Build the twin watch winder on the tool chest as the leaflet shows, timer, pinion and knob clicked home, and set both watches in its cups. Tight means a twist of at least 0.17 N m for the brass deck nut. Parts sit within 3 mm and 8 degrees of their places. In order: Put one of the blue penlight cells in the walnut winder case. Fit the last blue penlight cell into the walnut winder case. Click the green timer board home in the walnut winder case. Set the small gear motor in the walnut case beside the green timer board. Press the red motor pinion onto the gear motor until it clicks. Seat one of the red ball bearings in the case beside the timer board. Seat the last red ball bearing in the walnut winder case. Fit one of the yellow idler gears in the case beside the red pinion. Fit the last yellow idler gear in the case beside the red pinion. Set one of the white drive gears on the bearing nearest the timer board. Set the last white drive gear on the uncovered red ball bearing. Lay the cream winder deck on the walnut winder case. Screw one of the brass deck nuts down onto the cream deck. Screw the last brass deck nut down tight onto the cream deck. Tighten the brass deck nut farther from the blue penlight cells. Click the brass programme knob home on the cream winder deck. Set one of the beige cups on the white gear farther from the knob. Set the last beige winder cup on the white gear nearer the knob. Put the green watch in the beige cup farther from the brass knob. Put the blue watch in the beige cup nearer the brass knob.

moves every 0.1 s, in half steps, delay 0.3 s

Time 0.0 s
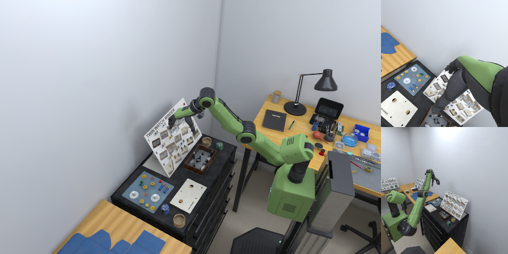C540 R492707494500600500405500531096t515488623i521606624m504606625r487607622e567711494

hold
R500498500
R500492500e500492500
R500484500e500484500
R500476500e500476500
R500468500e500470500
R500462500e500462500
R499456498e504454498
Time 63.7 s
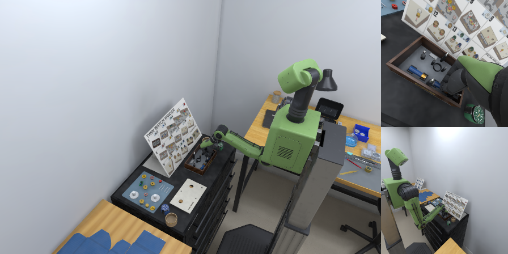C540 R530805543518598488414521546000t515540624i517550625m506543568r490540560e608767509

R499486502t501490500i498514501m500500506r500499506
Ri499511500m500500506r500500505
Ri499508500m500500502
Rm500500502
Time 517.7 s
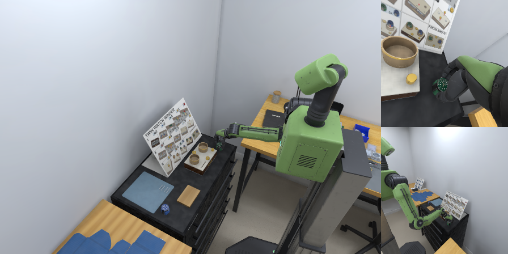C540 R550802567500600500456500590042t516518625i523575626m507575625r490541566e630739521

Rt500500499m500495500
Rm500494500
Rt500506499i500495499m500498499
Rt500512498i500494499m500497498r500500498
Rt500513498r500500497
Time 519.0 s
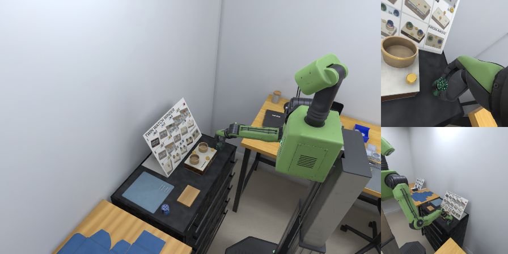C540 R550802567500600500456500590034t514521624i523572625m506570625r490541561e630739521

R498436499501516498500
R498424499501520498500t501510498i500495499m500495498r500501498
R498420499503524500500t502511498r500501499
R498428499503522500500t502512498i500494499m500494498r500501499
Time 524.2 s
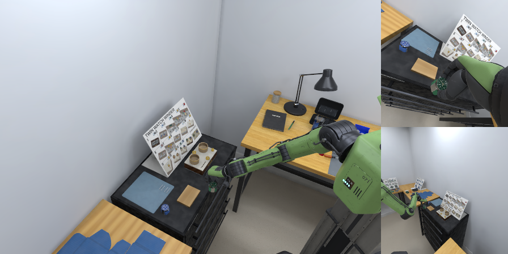C540 R532777468499600502423498564032t515523625i524571625m507569625r490543556e618735486

B530501495
B540500491
B549500490
B557499492
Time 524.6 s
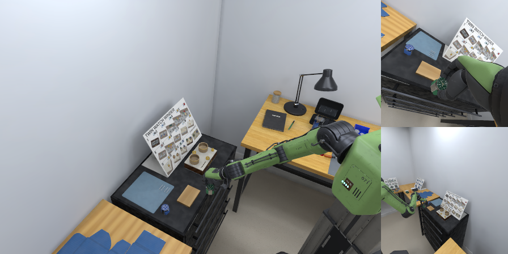C540 R525776463499600502422498563032t515523625i524571625m507569625r490543556e609735482

B562499492
B566499493
R498500498 B567499495
B567498495
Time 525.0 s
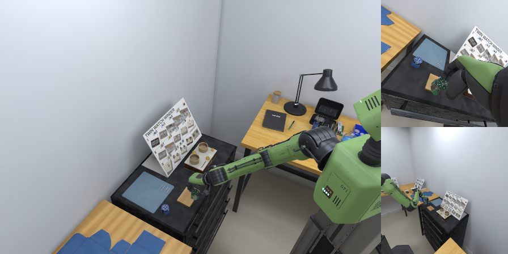C540 R506777456499600502423498563032t515523625i524571625m507569625r490543556e594735476

B563498496
B558498498
B551498500
B543498501
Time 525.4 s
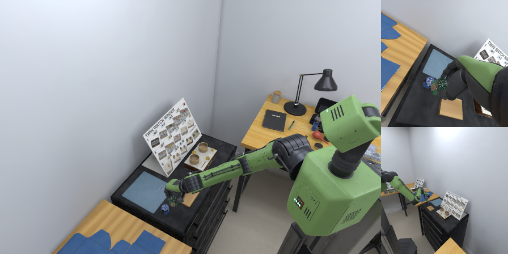C540 R480777447500600502423498564032t515523625i524571625m507569625r490543556e569735466

Rt502511497i499493498 B533499502
B522499503
B510499502
B502499496
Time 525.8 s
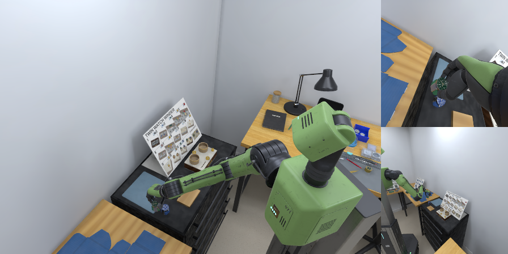C540 R460777440500600502423498564032t515523625i524571625m507569625r490543556e548735459

B499499484
B500499468
R500500502 B500499453
B500499442
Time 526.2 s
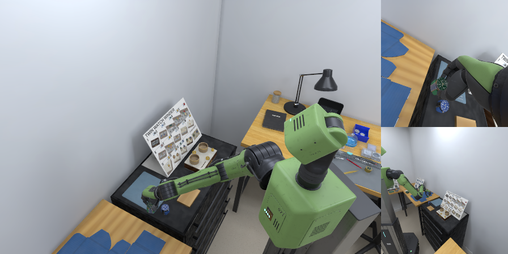C540 R458777441499600502424498565032t516522624i524570625m507569625r490543556e544735457

B500499434
R504498500 B500499428
B500499425
B500499426
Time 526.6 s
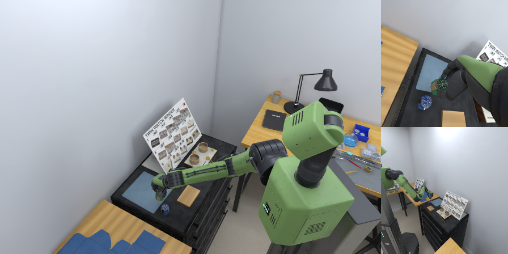C540 R467777459500600502434498575032t516522624i524570625m507569625r490543556e553735463

B500499430
B500499438
B500499447
B499498460
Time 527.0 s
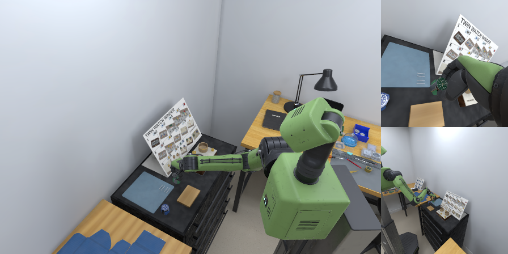C540 R491777487500600502454498589032t516522624i524570625m507569625r490543556e577735471

R499498498 B499498474
R497498497 B500498488
Rt500512498i499494499
R496498498
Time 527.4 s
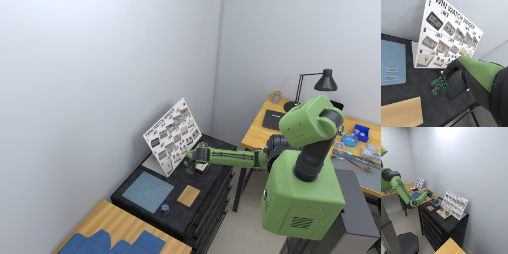C540 R506777499500600502466498594032t516522624i524570625m507569625r490543556e589735472

hold
R501498499
hold
hold
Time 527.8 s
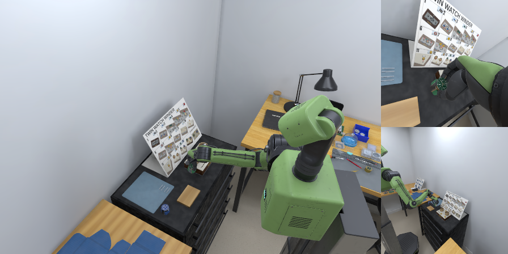C540 R505777500500600502466498594032t515522624i524571625m507569625r490543556e589735472

hold
R500498506499508499500 B500500500
R501498513497516497500
R499498520497524497500
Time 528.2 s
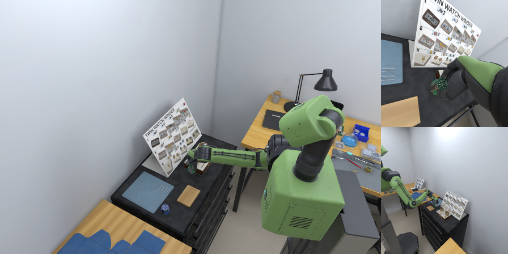C540 R506777499500600502466498594032t515522624i524571625m507569625r490543556e589735472

R501500524496530498500
R501500527496532498500
R501498527496532496500
R502496526496532496500
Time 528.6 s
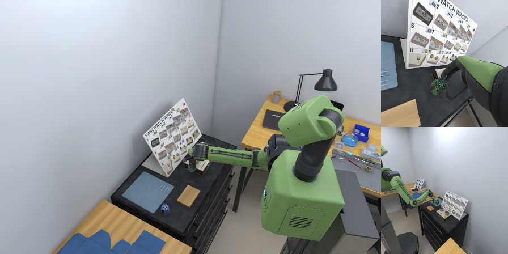C540 R506777503502600499482501598032t515522624i524571625m507569625r490543556e584735472

R502496526497532497500
R502498526497532497500
R503498524497534497500
R505498523499534499500
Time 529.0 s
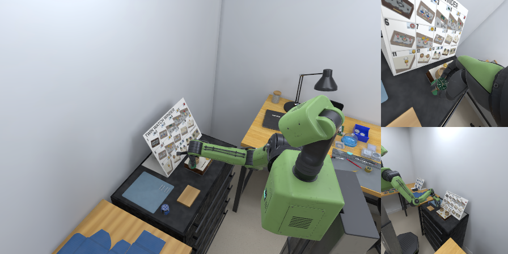C540 R506777508504600496503504600032t515522624i524571625m507569625r490543556e578734473

R503496524499532499500
R505496526499532499500
R505496523499534499500
R505496523500534500500
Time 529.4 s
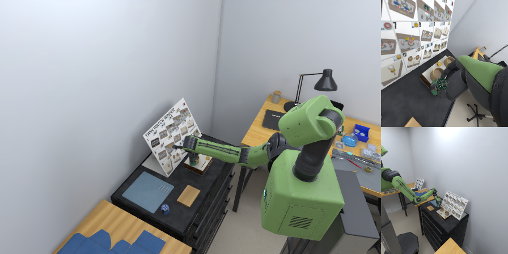C540 R507777513504600492528506596032t515522624i524571625m507569625r490543556e571733474

R505496523501532499500
R506496521501532499500
R506496521501532499500
R505496520501534499500
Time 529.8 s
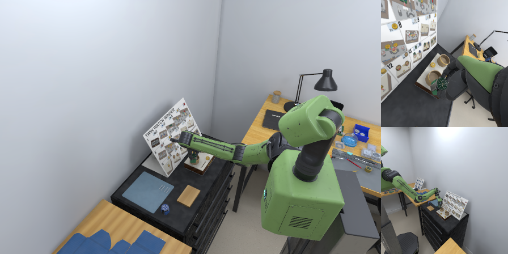C540 R507777518503600491550507586032t515522624i524571625m507569625r490543556e564730475

R505498520503534500500
R505500517504532502500
R507500516507532502500
R507502513507532502500
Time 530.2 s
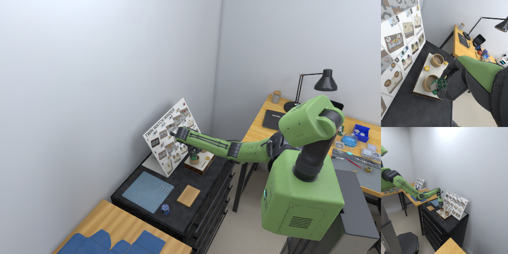C540 R508776523501600491572506569032t515522624i524571625m507569625r490543556e556726476

R504504510508530503500
R503508506506524503500
R503510503504518502500
R501506501
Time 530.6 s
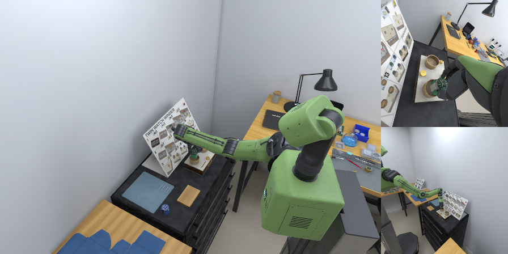C540 R509777527497600496586504550032t515522624i524571625m507569625r490543556e552723477

hold
hold
hold
R501512499500500500500
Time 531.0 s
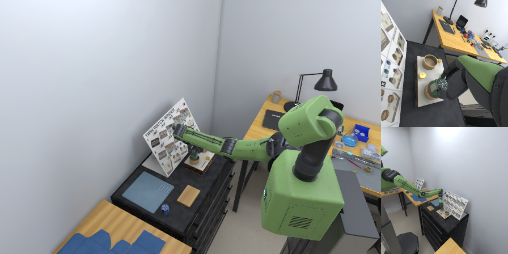C540 R509779527496600498590504543032t515522624i524571625m507569625r490543556e550722477

R501524499500502503500
R500528497
R500522497
R501514499
hold
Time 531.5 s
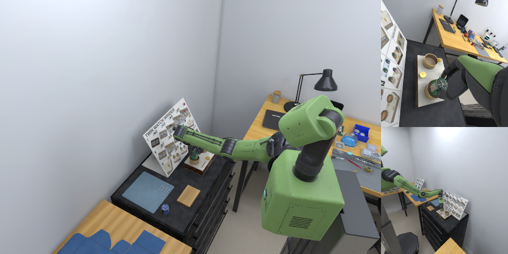C540 R510782527496600498590505543032t515522624i524571625m507569625r490543556e550723476

hold
hold
R500506500t499511498m499494498
R500512500
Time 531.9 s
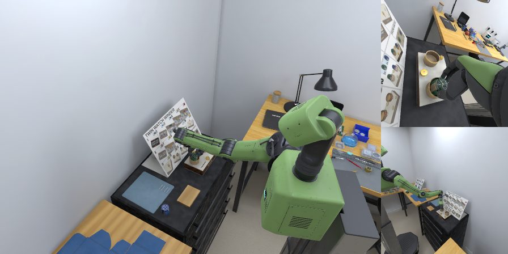C540 R510785527495600498590506543032t515522624i524571625m507569625r490543556e549723476

R499508499499500501500
hold
hold
hold
R500502500t501506499i500497499m500498499
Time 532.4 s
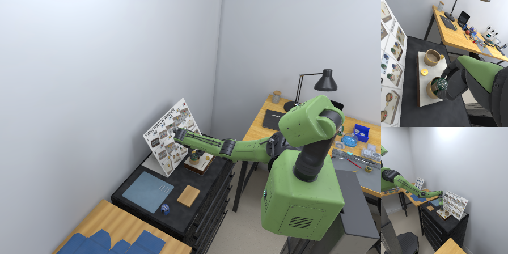C540 R510786527494600498590506543032t514522624i524570625m506568625r490543556e549723475

Rt500501500i500501500m500500501
Rt500499500i500502500m500502500
Rt500497500i500503500m500503500
Rt500496500i500504500m500504500
Rt500493500i500507500m500509500r500499502
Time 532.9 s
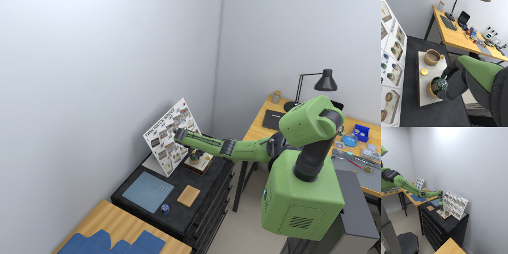C540 R510787527494600498590506543034t514521625i524571625m506569625r490543556e549723475

Rr500499505
Rt501497500r500497506
Rt501500500r500498506
Rr500499505
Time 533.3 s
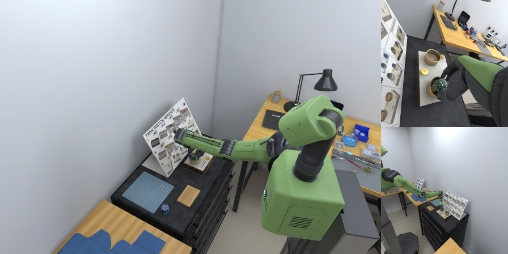C540 R510787527494600497590506543046t514515625i524577625m506576625r490542557e549723475

hold
hold
R500492500500498500500r500500501
R499482499501498499500
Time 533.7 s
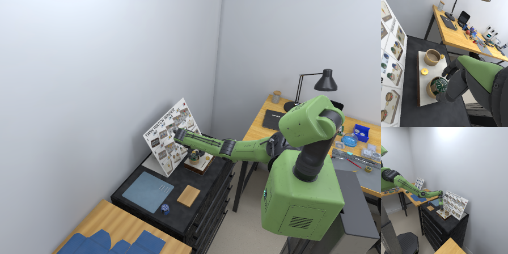C540 R510787527494600497590506543050t515514625i524579625m506579625r490540565e549723475

R500472500501498499500
R500466500501496499500
R500472500
hold
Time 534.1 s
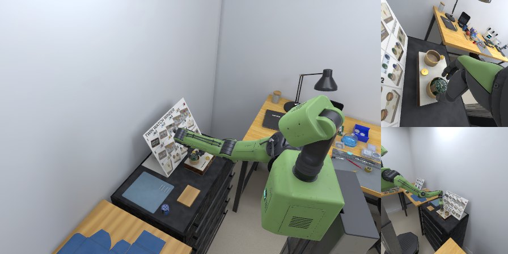C540 R509785527495600498590506544050t515514625i524579625m506579625r490540566e549723476

hold
hold
R500498497500500500500 B500500505
B500500518
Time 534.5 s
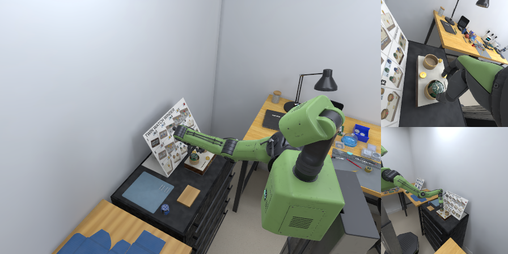C540 R510780527496600499589505545050t515514625i524579625m506579625r490540566e551723477

R499500499 B500500536
R497500497 B500500552
R496500495 B500500561
B500500564
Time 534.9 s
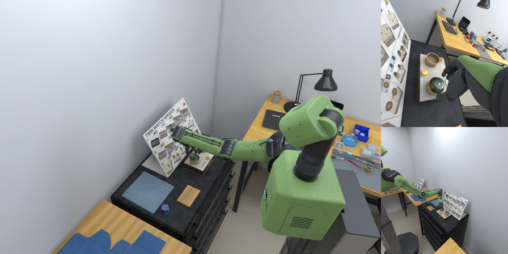C540 R505780524496600498588505548050t515514625i524579625m506579625r490540566e549723476

B500500559
B500500549
B500500533
hold
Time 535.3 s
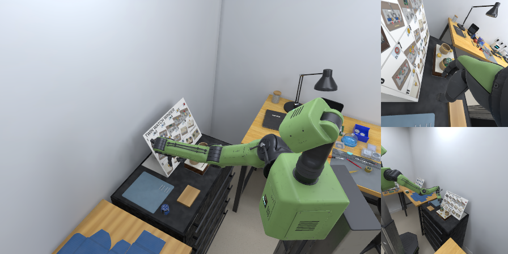C540 R477780503496600497576505564050t515514625i524579625m506579625r490540566e530723464

R502500504
hold
hold
hold
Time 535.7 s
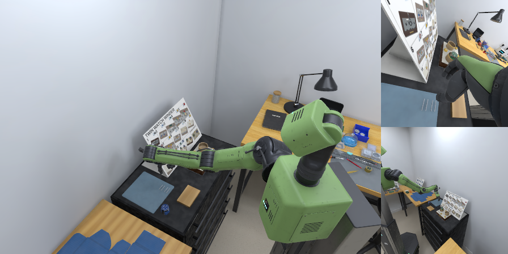C540 R470780496496600497572504569050t515514625i524579625m506579625r490540566e525723460

hold
R500502487496506497500t500497499i500503500m500503500
R500508473492512493500
R496516457488518490500t500497500
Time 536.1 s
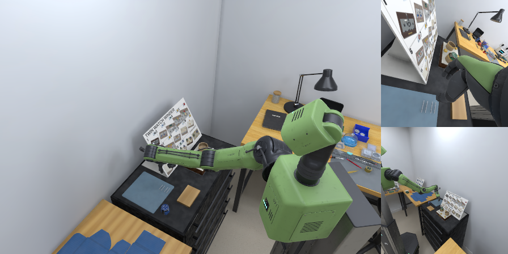C540 R471780497496600497573504569050t515514625i524579625m506579625r490540566e525723460

R494522443488522490500
R495522431490524489500
R497522428492528488500
R500520424497530490500
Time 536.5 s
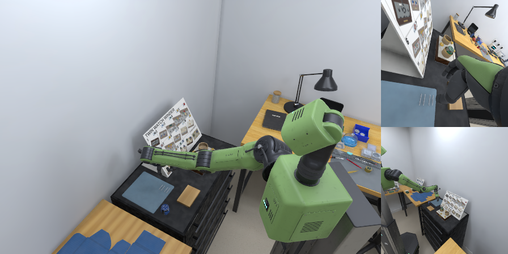C540 R470783488502600490581504559056t515511624i524582625m506582625r490540566e518720455

R502516423502528490500
R504514422506528490500
R503514420512526492500
R503518416515524495500
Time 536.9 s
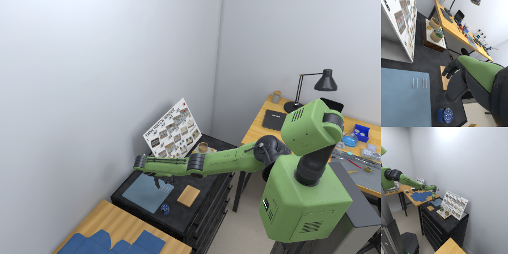C540 R470788472508599487591498541056t515511624i524582625m506582625r490540566e509716445

R504522420517522498500
R504522442513514503500
R504524469508504507500
R501516488
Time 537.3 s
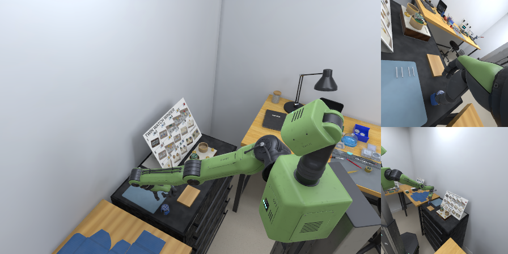C540 R471791455510599496597492523056t515511624i524582625m506582625r490540566e506717435

hold
hold
hold
R500516500501498506500
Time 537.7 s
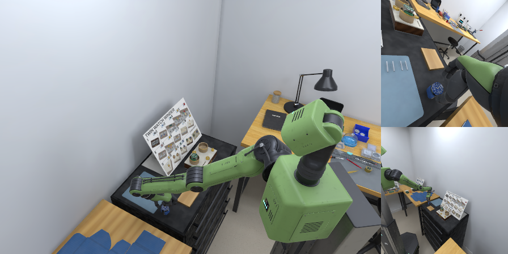C540 R471795451506600500598494521056t515511624i524582625m506582625r490540566e509721433

R498532501500496509500
R500536500500496509500
R498528501500498509500
R500518500
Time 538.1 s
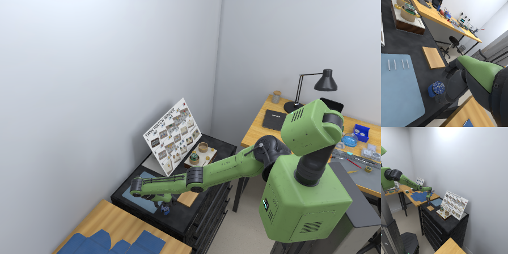C540 R471797451504600500598496522056t515511624i524582625m506582625r490540566e509722433

hold
hold
hold
Rt500506500i500495500m500495500
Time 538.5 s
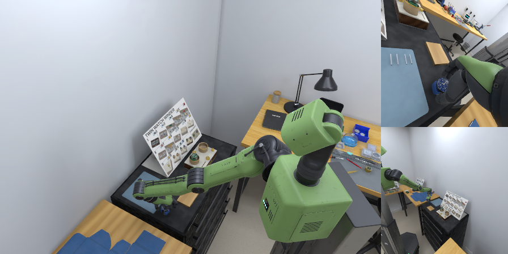C540 R471802451499600500597501523056t515511624i524582625m506582625r490540566e510723432

hold
Ri500495500
Rt500504500i500495500m500495500
Rt500504500
Rt500504500i500496500m500496500
Rt500504500i500496500m500496500
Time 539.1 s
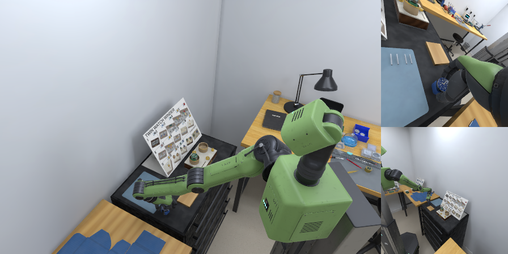C540 R471802451499600500597501523046t515516624i524577625m506577625r490540566e510723432

Rt500504500i500496500m500496500
Rt500505500i500499500m500496500
Rt500501500m501500500
Rt500505499i499498500m500498500r500500499
Rt501509498i499495499m500496499r500500497
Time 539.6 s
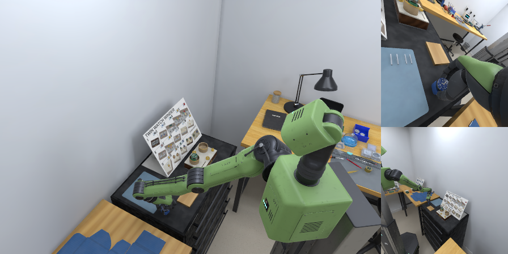C540 R471802451499600500597501523035t515521625i524572625m506571625r490540566e510723432

Rt501512497i499494499m500495498
Rt501511498m500494498r500500497
Rt501511498i500494499m500493498r500500497
hold
Rr500500497
Rr500501497
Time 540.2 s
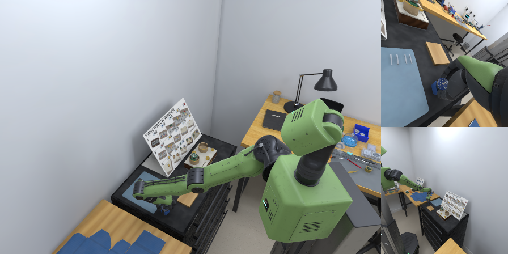C540 R471802451499600500597501523033t515523624i523571625m506571625r490540563e510723432

hold
R500492500500498500500
R500476500499498498500r500501498
R498462501498500492500
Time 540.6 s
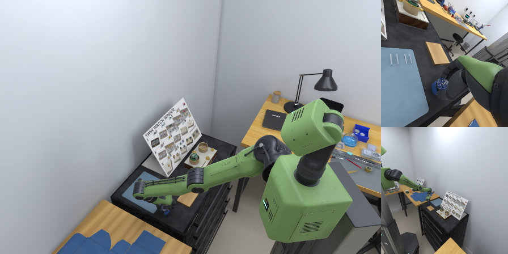C540 R471802451500600500597501523033t515523624i524570625m506571625r490541559e510723432

R496454502496508484500
R494442501494514479500r500501499
R492422502493518477500
R494426501498520483500
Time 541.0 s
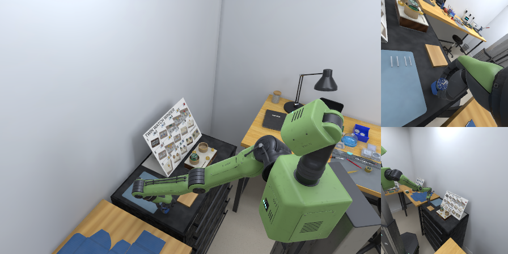C540 R471797451504600499597497523033t515523624i524570625m506571625r490542557e508720433

R495452498508520494500
R491472500514518502500
R480472505512512505500
R479474506505506506500
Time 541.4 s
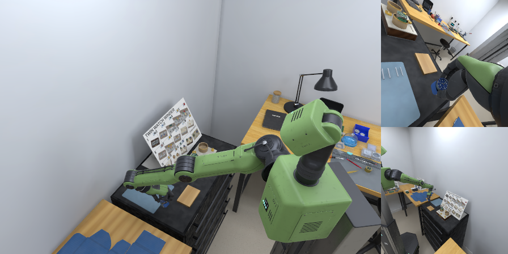C540 R469784451516599495598485512033t515523624i524570625m506571625r490543556e497704434

R488488504
hold
hold
R499498498
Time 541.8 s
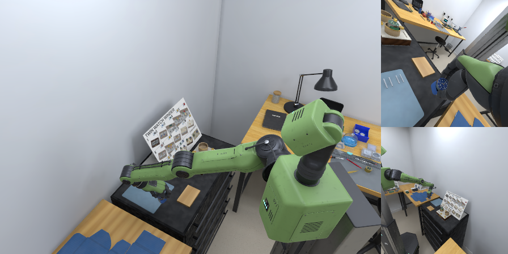C540 R466778452513599501599487502033t515523624i524570625m506571625r490543556e495700434

hold
hold
R490488503501502502500
R483478506500502504500
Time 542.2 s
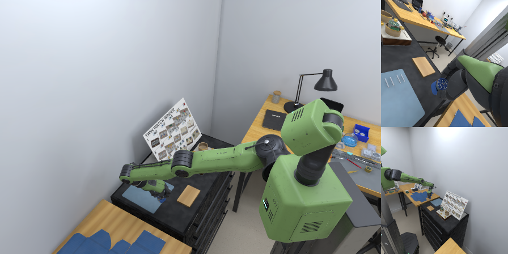C540 R466778452512599501599487502033t515523624i524570625m506571625r490543556e495700434

R487482504500502504500
hold
R500498500
hold
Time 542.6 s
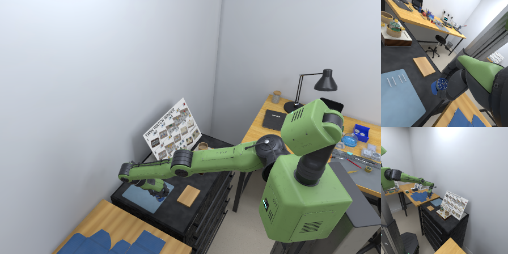C540 R464776453511599501599489501033t515523624i524570625m506571625r490543556e495698435

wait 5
B500500497
B500500490
R502500499 B500500478
R503500501 B500500465
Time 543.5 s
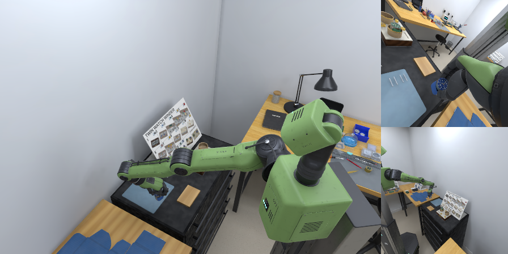C540 R463775453510599501599490500033t515523624i524570625m506571625r490543556e494697435

B500500454
R502498503 B500500444
B500500436
B500500430
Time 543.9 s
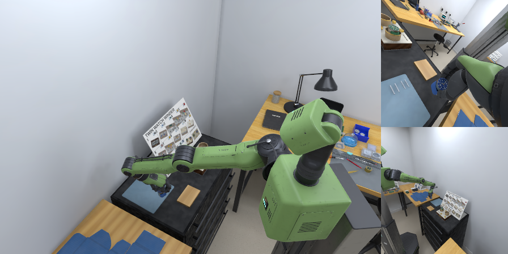C540 R468775461510599500599490494033t515523624i524570625m506571625r490543556e498697441

R503498500 B500500426
B500500422
B500500421
B500500421
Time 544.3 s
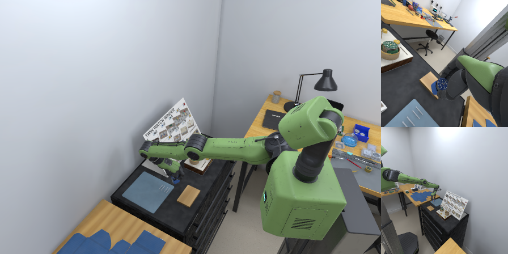C540 R485775483510599498597490476033t515523624i524570625m506571625r490543556e511697457

B500500424
B500500428
B500500434
B500500442
